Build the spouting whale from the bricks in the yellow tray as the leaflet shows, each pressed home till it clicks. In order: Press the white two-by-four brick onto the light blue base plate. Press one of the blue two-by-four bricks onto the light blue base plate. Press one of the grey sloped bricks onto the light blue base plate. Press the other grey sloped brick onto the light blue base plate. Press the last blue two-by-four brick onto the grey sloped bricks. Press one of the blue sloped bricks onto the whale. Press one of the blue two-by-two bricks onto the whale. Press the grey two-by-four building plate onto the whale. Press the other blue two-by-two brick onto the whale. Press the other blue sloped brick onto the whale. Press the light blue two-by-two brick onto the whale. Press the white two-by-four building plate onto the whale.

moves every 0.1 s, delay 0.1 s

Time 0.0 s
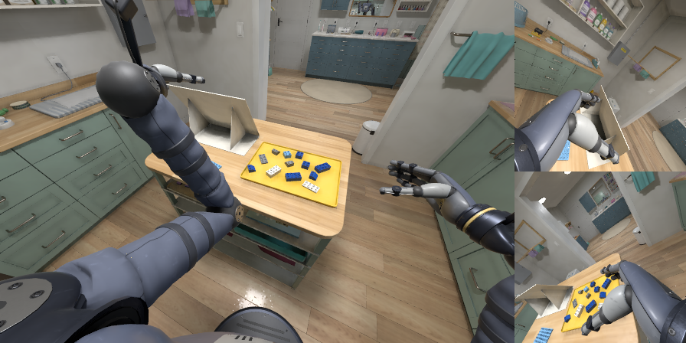C545 R577576318425529559563505577096t515488623i521606624m504606625r487607622l472604602e593626222 L449535364541530586591496458096t515512623i521394624m504394625r487393622l472396602e476597307 E513545

hold
R500498500 L500498500
R500493500e500494500 L500493500e500494500
R500487500e499487499 L500487500e500487499
R500481499e499481499 L500481499e500482499
R500477499e502478501 L499477499e500477501
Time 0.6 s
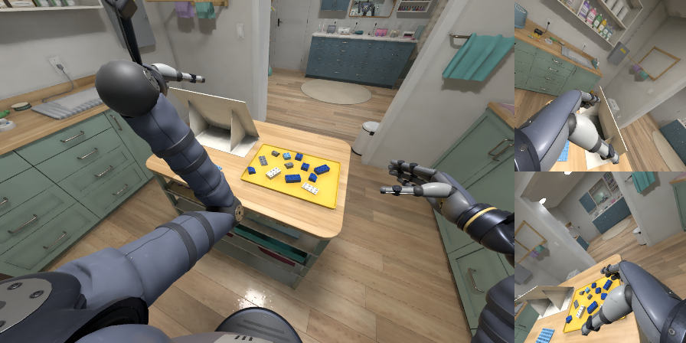C545 R577575318425529559563505577096t515488623i521606624m504606625r487607622l472604602e593626223 L449535364541530586591496458096t515512623i521394624m504394625r487393622l472396602e476597307 E513545

R499473500e504477504 L499473500e500474504
R499476500e502478503 L500476501e500476502
R500479500e500479500 L500480500e500479500
R500480500e500480499 L500480499e500480499
R500479500e500480500 L500479499e500480500
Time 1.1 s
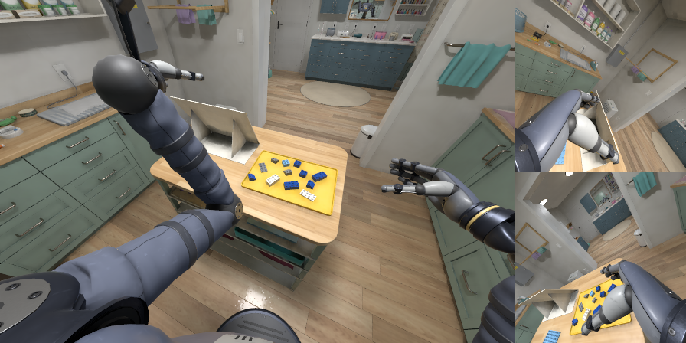C545 R577574318425529559563505577096t515488623i521606624m504606625r487607622l472604602e594626224 L449534364541530586591496458096t515512623i521394624m504394625r487393622l472396602e476596308 E513545

R500479500e500480500 L500479500e500479500
R500479500e500480500 L500479500e500480500
R500480500e500480499 L500480500e500480500
R500481500e499480499 L500481500e500481499
R500480500e499480499 L500480500e500481499
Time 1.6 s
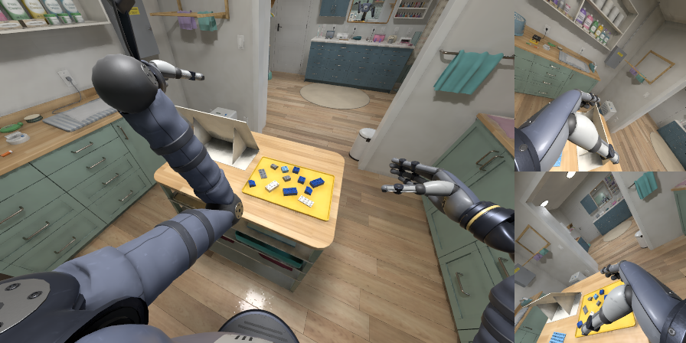C545 R577574318425529559563505577096t515488623i521606624m504606625r487607622l472604602e594626224 L449534364541530586591496458096t515512623i521394624m504394625r487393622l472396602e476596308 E513545

R500478500e500479500 L500478500e500478500
R500479500e500479500 L500479500e500479500
R500482500e498481498 L499482500e500482499
R500486500e495483495 L499486500e500486496
R499492499e496489496 L500492500e500492496
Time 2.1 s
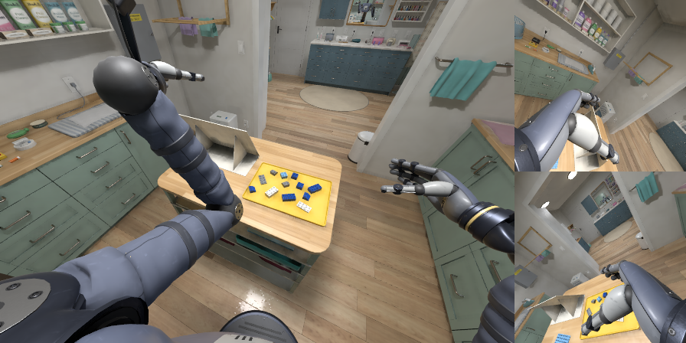C545 R577575318425529559563505577096t515488623i521606624m504606625r487607622l472604602e593626223 L449535364541530586591496458096t515512623i521394624m504394625r487393622l472396602e476597307 E513545

hold
R500500500
R501499501
L500499500
hold
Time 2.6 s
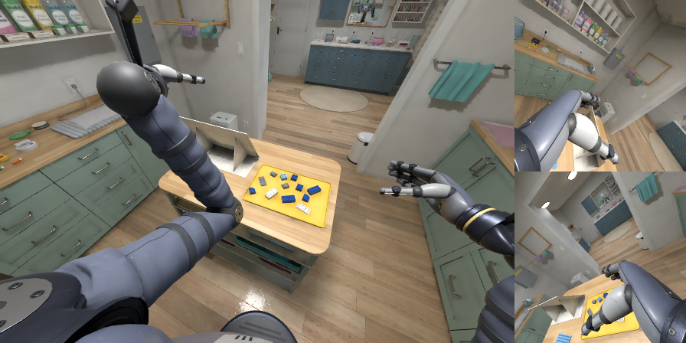C545 R577576318425529559563505577096t515488623i521606624m504606625r487607622l472604602e593626222 L449535364541530586591496458096t515512623i521394624m504394625r487393622l472396602e476597306 E513545

B500500503
B500500510
B500500522
R499500501 B500500534
B500500545
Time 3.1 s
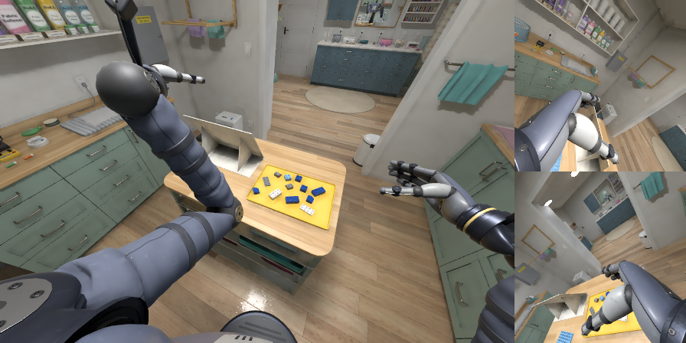C545 R577576318425529559563505577096t515488623i521606624m504606625r487607622l472604602e593626222 L449535364541530586591496458096t515512623i521394624m504394625r487393622l472396602e475597307 E513545

R497499501 L497500500 B500500554
B500500562
L498500499 B500500568
B500500573
R499500500 B500500577
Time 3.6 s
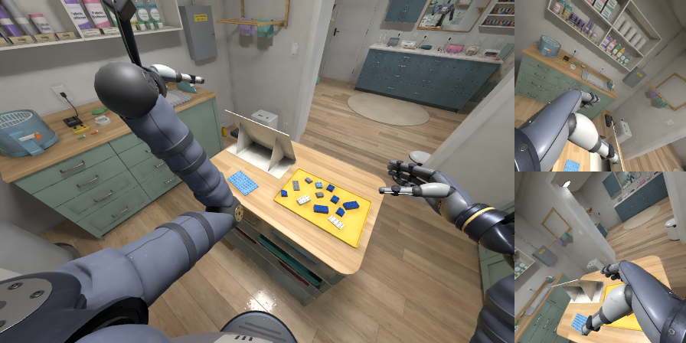C545 R577576318425529559563505577096t515488623i521606624m504606625r487607622l472604602e593626223 L448535364541529586591496458096t515512623i521394624m504394625r487393622l472396602e476597307 E513545

B500500579
B500500579
B500500576
B500500572
B500500567
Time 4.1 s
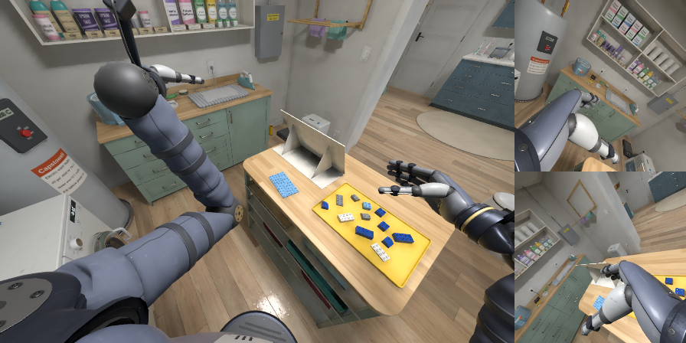C545 R577576318425529559563505577096t515488623i521606624m504606625r487607622l472604602e593626222 L448535364541530586591496458096t515512623i521394624m504394625r487393622l472396602e476597307 E513545

B500500561
B500500552
R501500499 B500500542
L501499500 B500500531
L502499500 B500500520
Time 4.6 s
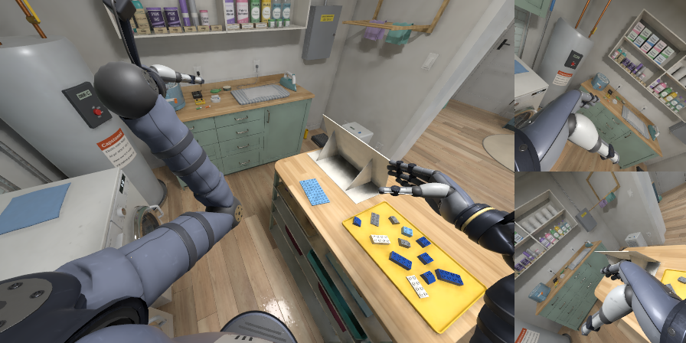C545 R577576318425529559563505577096t515488623i521606624m504606625r487607622l472604602e593626222 L449535364541530586591496458096t515512623i521394624m504394625r487393622l472396602e476597307 E513545

R502500499 B501500509
L502500500 B507500502
B519500499
B533500499
R501502506 B546500500
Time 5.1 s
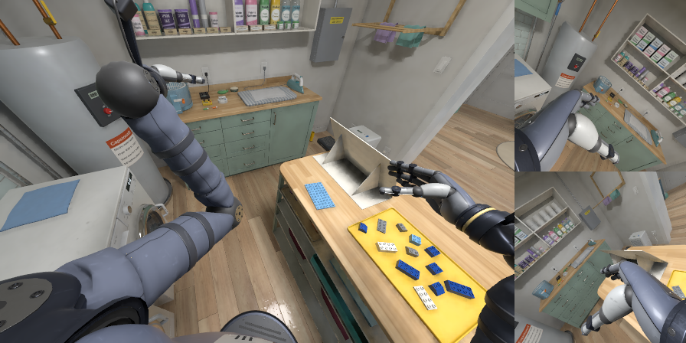C545 R577575319425529560563505577096t515488623i521606624m504606625r487607622l472604602e593627225 L449535364541529586591496458096t515512623i521394624m504394625r487393622l472396602e476598309 E513545

B555500500
B559500500
B559500500
B555500500
B547500500
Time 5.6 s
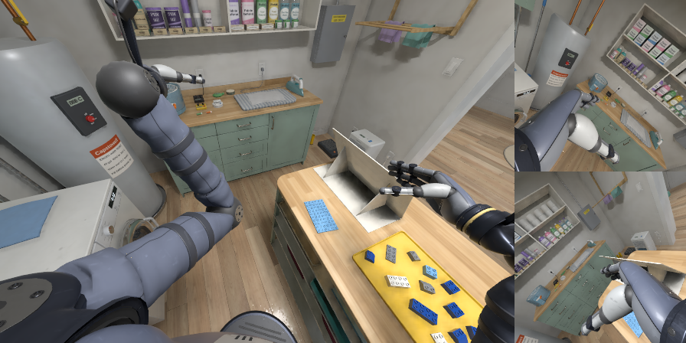C545 R577576318425529559563505577096t515488623i521606624m504606625r487607622l472604602e593626222 L449535364541530586591496458096t515512623i521394624m504394625r487393622l472396602e476597306 E513545

B536500500
B522500500
R499498496 B508500498
B500500490
B499500475
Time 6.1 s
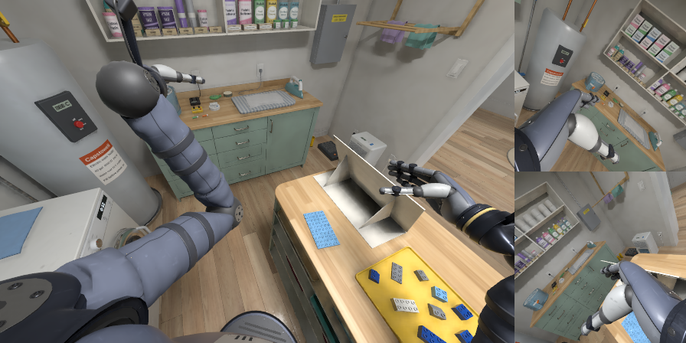C545 R577576318425529559563505577096t515488623i521606624m504606625r487607622l472604602e593626222 L449536364541530586591496458096t515512623i521394624m504394625r487393622l472396602e476597306 E513545

R501499497 L501499497 B500500459
L504501503 B500500446
R503502503 L505501505 B500500437
R502500499 B500500431
B500500430
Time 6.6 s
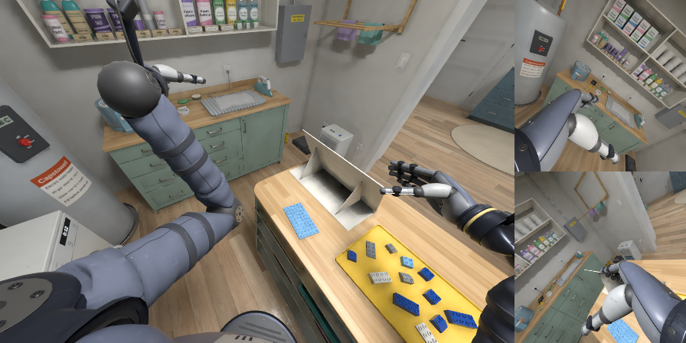C545 R577576318425529559563505577096t515488623i521606624m504606625r487607622l472604602e593626221 L449536364541530586591496458096t515512623i521394624m504394625r487393622l472396602e476597305 E513545

B500500431
B500500437
B500500446
L499501501 B500500458
R498500501 B500500472
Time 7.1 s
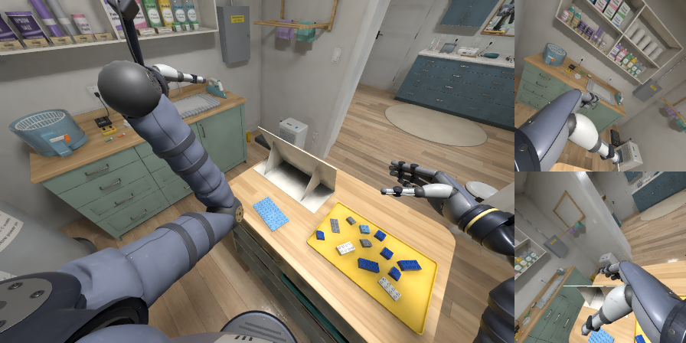C545 R577576318425529559563505577096t515488623i521606624m504606625r487607622l472604602e593626222 L449535364541530586591496458096t515512623i521394624m504394625r487393622l472396602e476597306 E513545

L498500499 B500500488
R497499501 L496500499
hold
R499500501
hold
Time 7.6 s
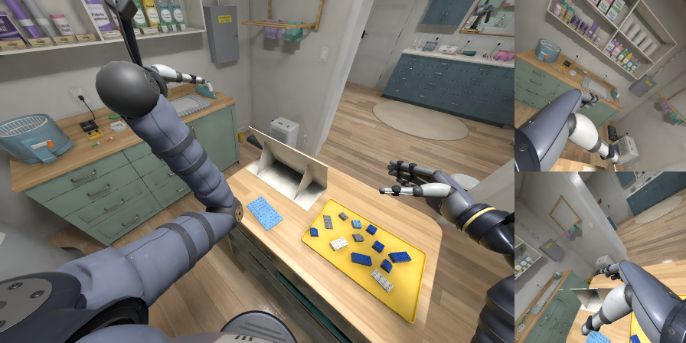C545 R577576318425529559563505577096t515488623i521606624m504606625r487607622l472604602e594626222 L449535364541530586591496458096t515512623i521394624m504394625r487393622l472396602e476597306 E513545

hold
L501499499
hold
hold
E499500
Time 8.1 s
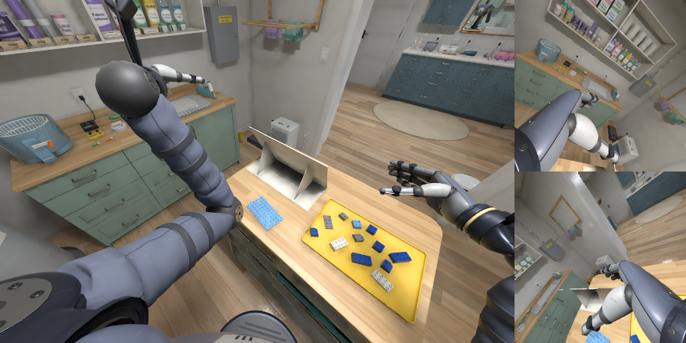C545 R577576318425529559563505577096t515488623i521606624m504606625r487607622l472604602e593626222 L449535364541529586591496458096t515512623i521394624m504394625r487393622l472396602e476597307 E513545

E484501
E455503
E421505
E397506
E390507
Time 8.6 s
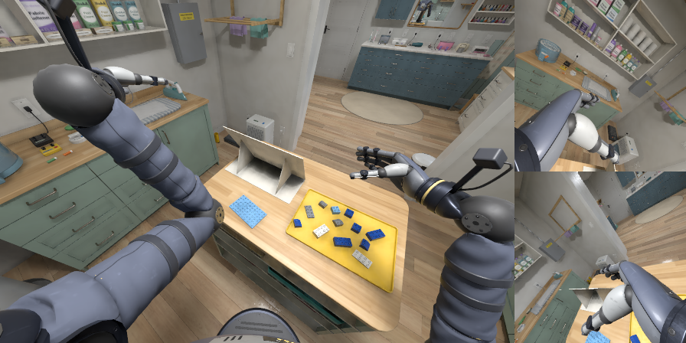C546 R550575336412529537540505591096t515488623i521606624m504606625r487607622l472604602e591626248 L414535346517529594599496484096t515512623i521394624m504394625r487393622l472396602e455597298 E497546

E404506
E436504
hold
hold
hold
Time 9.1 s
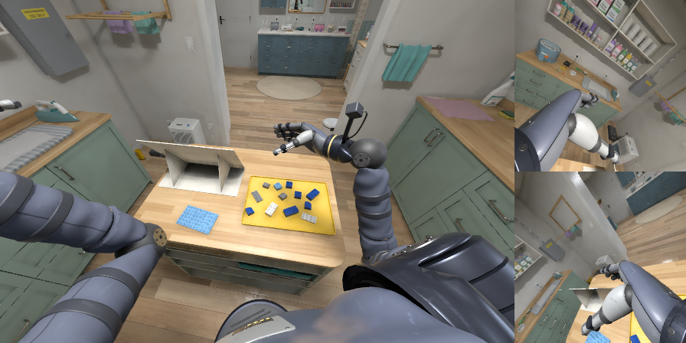C547 R510575348404529505507505600096t515488623i521606624m504606625r487607622l472604602e578625279 L379534312484530594598496518096t515512623i521394624m504394625r487393622l472396602e434596280 E478547

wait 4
Ri499500500m500496500
Ri497500500m500476497r500484501l500495502
Ri496500500m501449480r500456492l502471507
Ri495500500m502444456r502437465l506442492
Rm502464456r503451448l507441464
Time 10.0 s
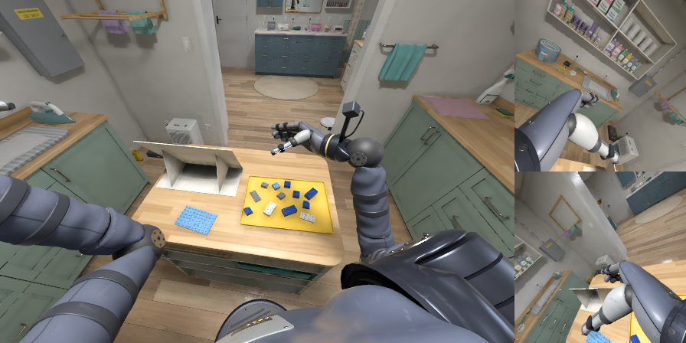C547 R510575348404529505507505600084t515488623i518605624m505568615r487576620l473587608e578625279 L379534311484530594598496518096t515512623i521394624m504394625r487393622l472396602e434596280 E477547

Rm501486472r503477456l505465455
Rl501492466
Rm500499495r500500495l500500486
Rr500500496l501500494
hold
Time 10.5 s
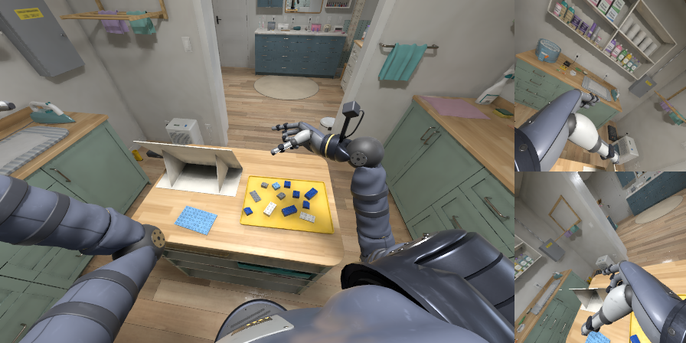C547 R510575348404529505507505600072t515488623i515605624m506543577r490540570l479539562e578625279 L379534311484530594598496518096t515512623i521394624m504394625r487393622l472396602e434596280 E477547

R499501501499500500500t500506502i500488502 L499500499
R497504505495500499500t500512502i500483502 L497500498500499500500e493502498
R496507509491500497500t500511501i500484501 L495500496500498500500e486503496
R494510512488500496500t500511500i500489500 L491500494500498500500e479504493
R492512514486499496500t500509500i500489500 L487500492500497500500e474505491
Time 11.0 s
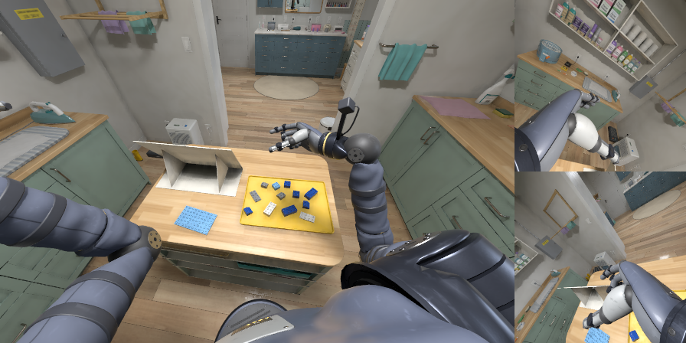C547 R508577350405532502507514599052t515499625i515588626m506544575r490540567l479539560e578623285 L377534310482530594598496520096t515512623i521394624m504394625r487393622l472396602e428597278 E477547

R491513515484499496500t500510500i500490500 L484500489500495500500e471505489
R491514516483500495500t500511500i500496500 L481500486500494500500e469504487
R491515517483500495500t500509500i500497500 L479500483500494500500e472502487
R491515518483499495500t500499500i500496500m500500499 L477500481500493500500e479501490
R491515518482499495500t500509499i501484498m500500498r500501498l500500499 L477500479500492500500e484500493
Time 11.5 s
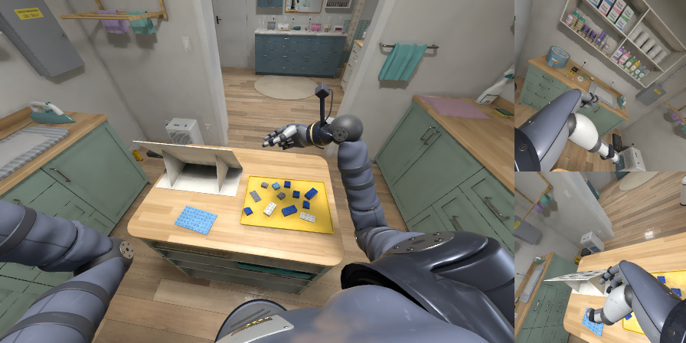C547 R503585359408538490508543590033t515513625i515579626m506544575r490540567l479539560e576616298 L367534303473529592595496530096t515512623i521394624m504394625r487393622l472396602e414599272 E477547

R491515518482500495500t500503500i500499500m500500499r499500500l499500500 L476500477500492500500e486499493
R491515518483500495500 L476500475500491500500e486499493
R490516517483499495500i499508501m500500501r500500501l500500501 L476500474500491500500e485499492
R490516517483499495500 L476500472500491500500
R490515517483500495500 L476500471500491500500
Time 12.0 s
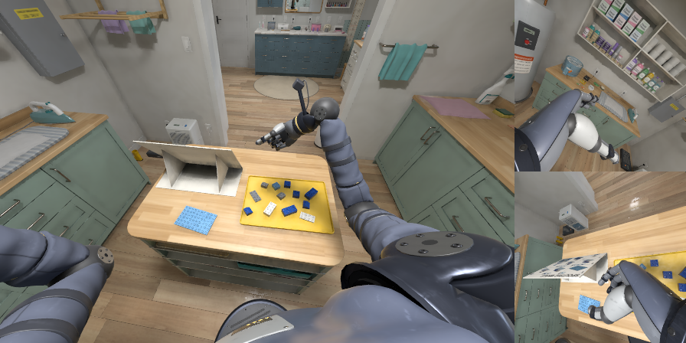C547 R498594368412541475512569571029t515516625i515576626m506544574r490540566l478539560e569609311 L353534289459529586590496544096t515512623i521394624m504394625r487393622l472396602e406599268 E477547

R491515517483500495500e490481521 L477500471500490500500
R491516517483499495500e494476521 L479500471500490500500
R491516518483499495500e492475521 L482500471500491500500
R491516518483500495500e487476521 L483500472500492500500e492498496
R491516518483500495500 L484500473500492500500
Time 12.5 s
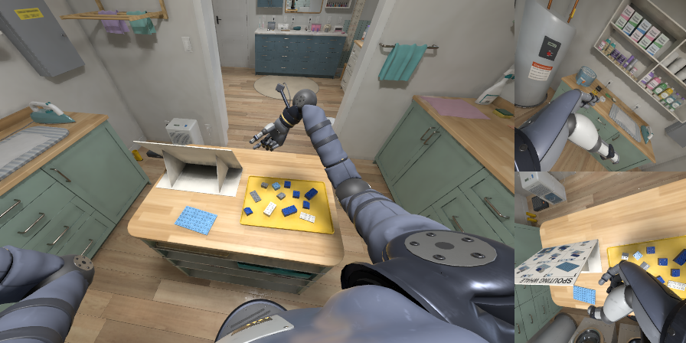C547 R493602377416538461518587546029t515516625i515577626m506544574r490540567l479539560e563597322 L341534273445529578581496559096t515512623i521394624m504394625r487393622l472396602e400598264 E477547

R491515517483500495500 L486500475500493500500
R491514516484500495500 L488500477500494500500
R492513514486500496500 L490500480500494500500
R494511511489500497500 L493499483500495500500
R496510509491500497500 L495499487500496500500
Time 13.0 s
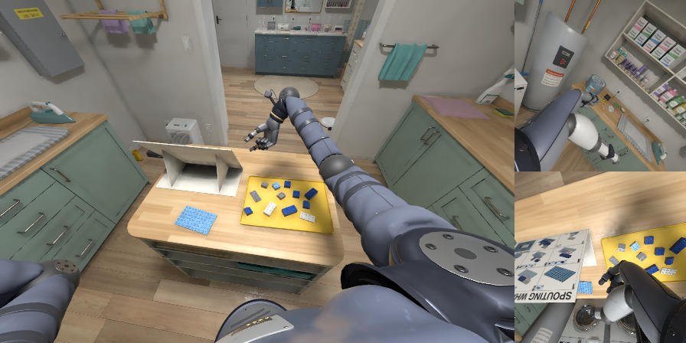C547 R489610385420531450525595518029t515516625i515577626m506544574r490540567l479539560e549584331 L335534260436529571573496568096t515512623i521394624m504394625r487393622l472396602e396597261 E477547

R497508507493500497500 L497499491
R498505505495500498500 L498500495500498500500
hold
L500500499
R500500500
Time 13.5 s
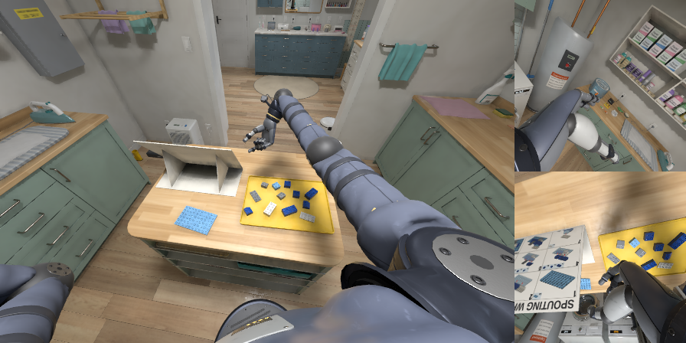C547 R488612387421529446528596509029t515516625i515577626m506544574r490540567l479539560e542576333 L333534257433529568571496571096t515512623i521394624m504394625r487393622l472396602e395597260 E477547

hold
hold
hold
R501501500501500500500
R503503501503498502500
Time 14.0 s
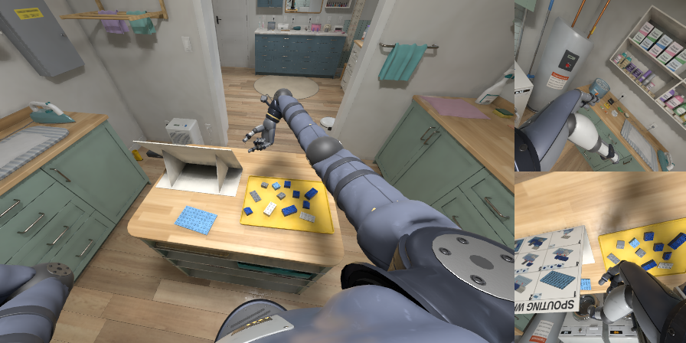C547 R488613388421529447528595510029t515516625i515577626m506544574r490540567l479539560e542577333 L333534257433529568571496571096t515512623i521394624m504394625r487393622l472396602e395597260 E477547

R507507503507496504500
R511512505512494506500
R515516505517491508500e524518494
R519519503521487509500e530520492
R522522500524484508500e534522488
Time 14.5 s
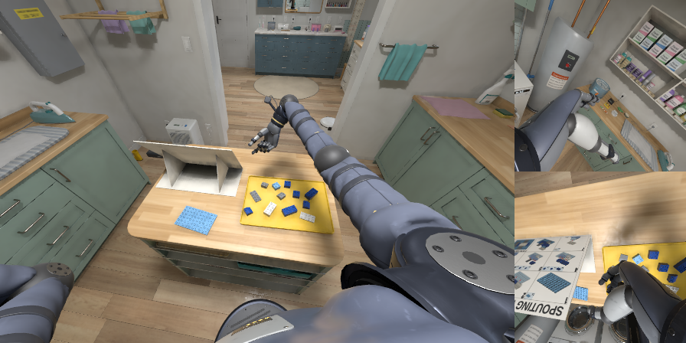C547 R494620389425534443513592537029t515516625i515577626m506544574r490540567l479539560e551584330 L333534257433529568571496571096t515512623i521394624m504394625r487393622l472396602e395597260 E477547

R522524496527482508500e537524485
R522524490529479508500e541523481
R523525484530476507500e544520478
R522525478530474506500e545516476
R519525471530473505500e545512474
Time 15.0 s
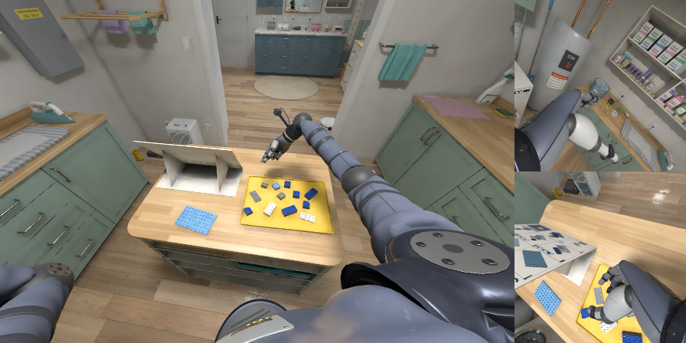C547 R507634383445558440477559577029t515516625i515577626m506544574r490540567l479539560e573595320 L333534257433529568571496571096t515512623i521394624m504394625r487393622l472396602e395597260 E477547

R516524465528472505500e543508472
R513522461526472504500e540503473
R510519459524473504500e537499474
R508517457521475504500e533496476
R506514459518478504500e529493479
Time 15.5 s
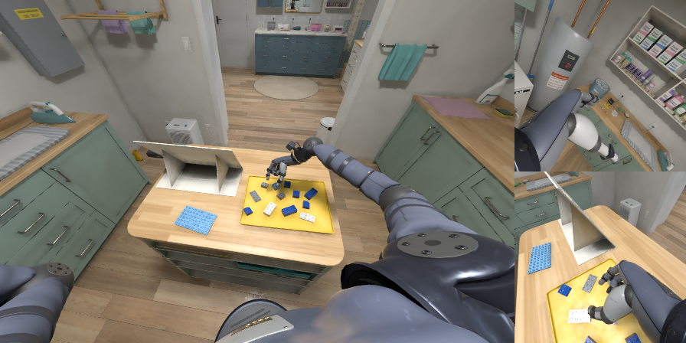C547 R515647362468581451434518573029t515516625i515577626m506544574r490540567l479539560e595596306 L333534257433529568571496571096t515512623i521394624m504394625r487393622l472396602e395597260 E477547

R504511462514481504500e524492482
R503508467511485504500e519492486
R502506474508489503500e514493489
R501503482505492502500e509495493
R500501490503495501500
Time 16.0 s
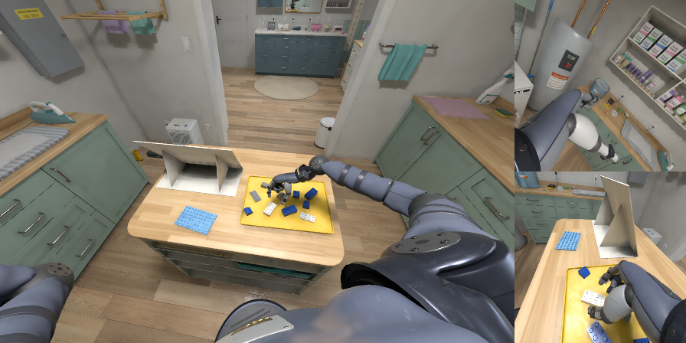C547 R516651347475588461417501555029t515516625i515577626m506544574r490540567l479539560e604592299 L333534257433529568571496571096t515512623i521394624m504394625r487393622l472396602e395597260 E477547

hold
hold
R497507503
R494514504500501500500
R493519504
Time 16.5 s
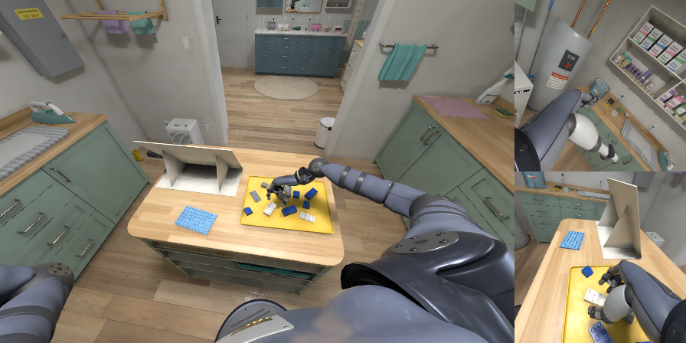C547 R515654347475589461416500554029t515516625i515577626m506544574r490540567l479539560e603594299 L333534257433529568571496571096t515512623i521394624m504394625r487393622l472396602e395597260 E477547

R493520505
R494519505
R495518504500501500500
R496516502
R497515501
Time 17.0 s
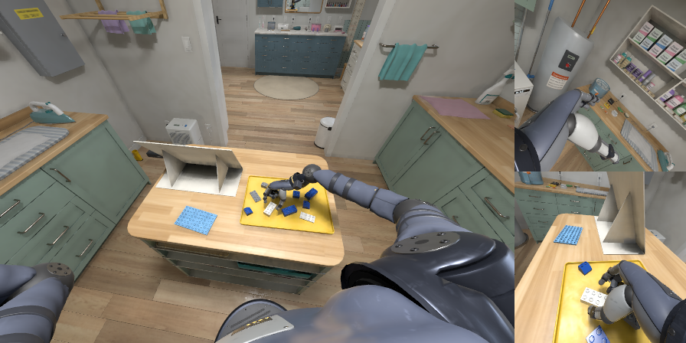C547 R512664349474589461416500555029t515516625i515577626m506544574r490540567l479539560e597601300 L333534257433529568571496571096t515512623i521394624m504394625r487393622l472396602e395597260 E477547

R499513500
R500511500
R501508500
R500506500
hold
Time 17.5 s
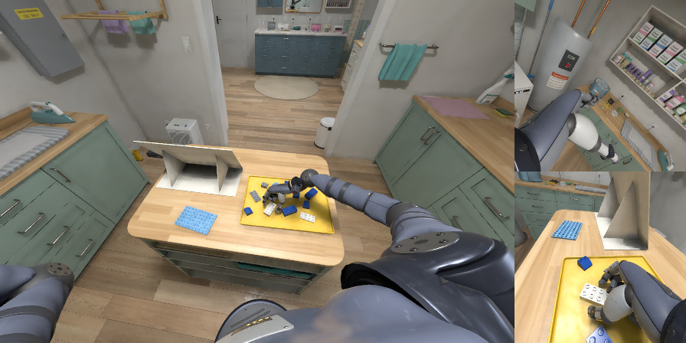C547 R512670349474589461416500555029t515516625i515577626m506544574r490540567l479539560e595603299 L333534257433529568571496571096t515512623i521394624m504394625r487393622l472396602e395597260 E477547

R500501500
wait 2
Rt500506500i500495500
Rt500507500i500494500
Ri500494500
Rt500506500i500493500
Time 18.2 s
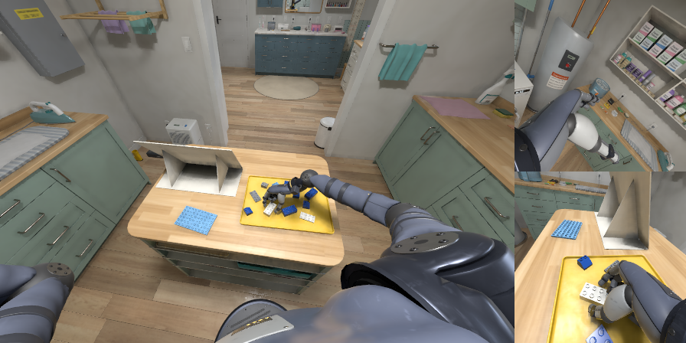C547 R512670349474589461416500555022t515521625i515573626m506544574r490540567l479539560e594604299 L333534257433529568571496571096t515512623i521394624m504394625r487393622l472396602e395597260 E477547

Rt500505500i500493500
Rt500506500i500493500
Rt500503499i500496499
Rt500509497i501490497m500500499r500500498l500500498
Rt501515495i502485495m500500497r500500497l501500497
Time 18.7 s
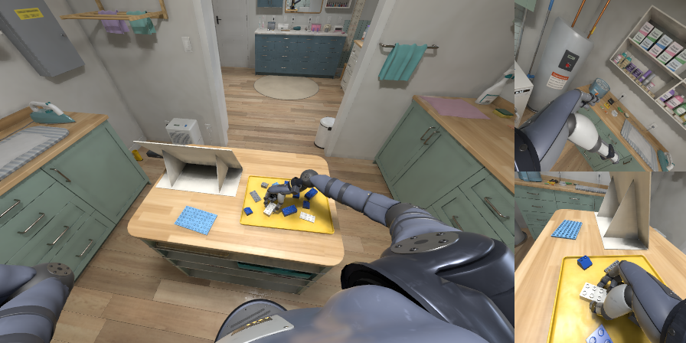C547 R512670349474589462416500555016t515525625i515567626m506544574r490540566l479539560e595604299 L333534257433529568571496571096t515512623i521394624m504394625r487393622l472396602e395597260 E477547

Rt501517495i502484495
R500498500m500500497r500500497l501501497
R499491499m500500497r500500497
R498482499500501500500m500500497l500500498
R492475498500504500500m500500497r500500497l500500498
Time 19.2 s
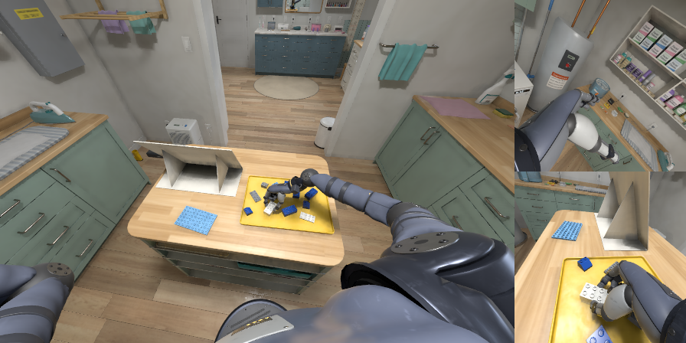C547 R511666349474589462417500556015t515526624i515567625m506544569r491540562l479540555e596602299 L333534257433529568571496571096t515512623i521394624m504394625r487393622l472396602e395597260 E477547

R484472497500508500500
R475474494500513500500m500500497r500500497l500501498
R469478493500516500500
R465483492499518500500m500500497r499501498l500501498
R464487491499518500500
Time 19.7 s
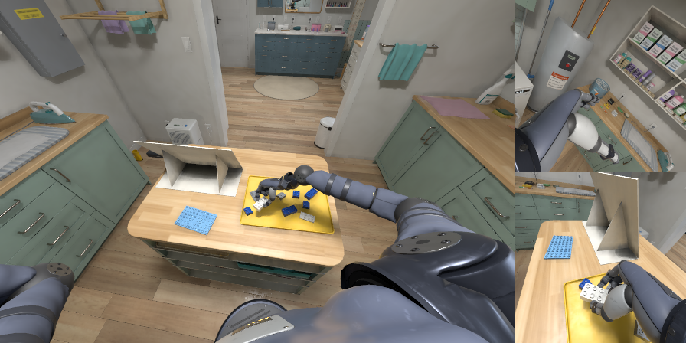C547 R498654346466589469433500574015t515526624i515567625m506544565r490540558l479541553e597600301 L333534257433529568571496571096t515512623i521394624m504394625r487393622l472396602e395597260 E477547

R464490491500518500500
R465492492500519500500m500501498r500501499l500501499
R465495492500519500500
R465496493501519500500
R465498492500518500500r500501499
